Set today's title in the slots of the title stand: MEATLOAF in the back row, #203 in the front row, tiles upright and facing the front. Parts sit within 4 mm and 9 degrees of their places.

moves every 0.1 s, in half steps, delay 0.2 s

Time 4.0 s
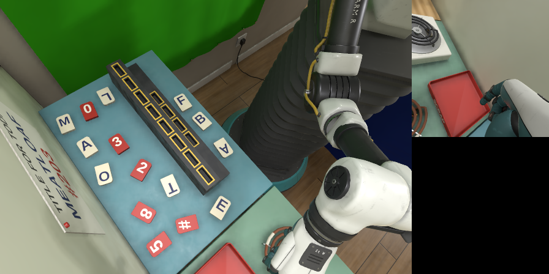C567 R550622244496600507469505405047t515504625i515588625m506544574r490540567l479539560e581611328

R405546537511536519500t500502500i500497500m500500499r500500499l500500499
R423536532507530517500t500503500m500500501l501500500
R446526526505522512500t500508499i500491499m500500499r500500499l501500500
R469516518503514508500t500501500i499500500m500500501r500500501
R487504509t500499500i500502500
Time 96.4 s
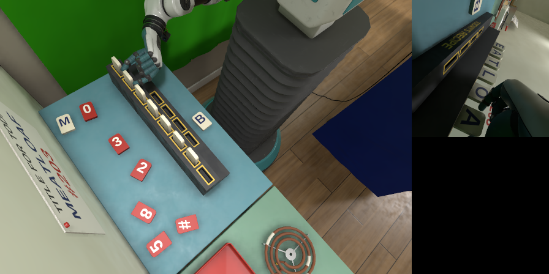C567 R460654361428530438565501424028t515517624i515576625m506543569r490541559l478540554e533648464

R471426480484520473500i500501500r500500502
R441434463483528461500r500500502l500500502
R423460458486532451500l500500501
R415488459488534441500
R413504461491536437500
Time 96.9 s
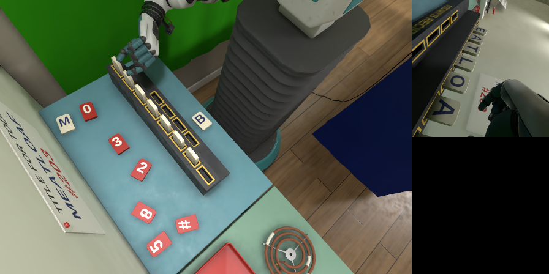C567 R456641359426536444555484418028t515517624i515577625m506543574r490540565l479539559e530649460

R416518464493536433500
R423526462495538433500
R431534463497538434500
R439540463497538434500
R447542464499538436500
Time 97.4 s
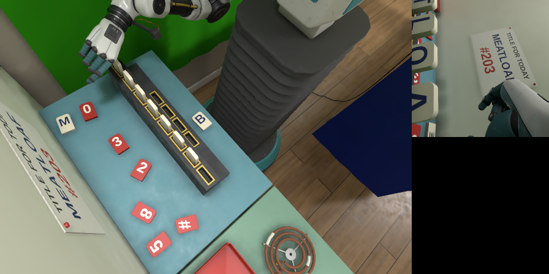C567 R436644351440569460512458410028t515517624i515577625m506543574r490540566l479539560e518650435

R450542466501540436500
R456542467503542436500
R462544467503542438500
R470542470504544440500
R474540474506544444500
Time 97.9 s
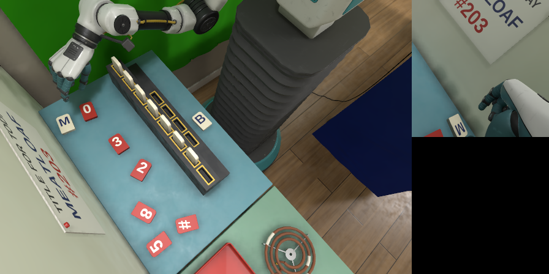C567 R423655342476593473459465416028t515517624i515577625m506543574r490540566l479539560e507642415

R480538478510542449500
R483536483509540455500
R489532487509534465500
R492530493508528475500
R498526496505518484500
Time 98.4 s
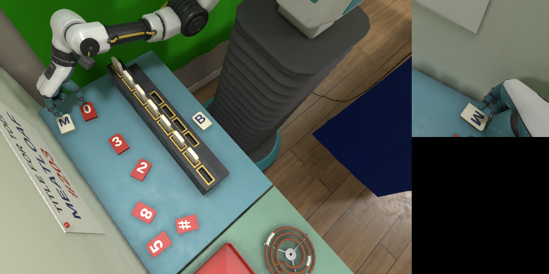C567 R417666336514597480422498437028t515517624i515577625m506543574r490540566l479539560e498630400

R500522498505510492500
R502512500
hold
hold
hold
